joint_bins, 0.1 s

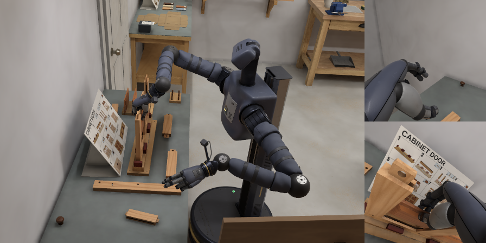R joints 112 20 -99 98 -108 91 -83, 567 -49 256, 1 -2 -100, 93 -35 2, 0, tips 14 38 125, 24 53 126, 5 55 125, -10 43 56, -22 42 51. L joints -38 72 37 134 16 -47 105, 508 401 241, 73 -27 -63, -63 -64 -45, 65, tips 15 -7 124, 23 -86 125, 6 -86 125, -10 -40 66, -21 -39 59. Torso joints 630. Base. Camera 759 1440 1268, -22 -80 -56, -97 23 5

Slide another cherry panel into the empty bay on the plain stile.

125 128 126 131 124 126 132 0 128 128 128 128 128 128 128 128 128 128 128 128 128 128 128 128 128 128 128 128 128 128 172 128 128 128 128 128 128 128 128 128 128 128 128 128 128 128 128 128 128 128
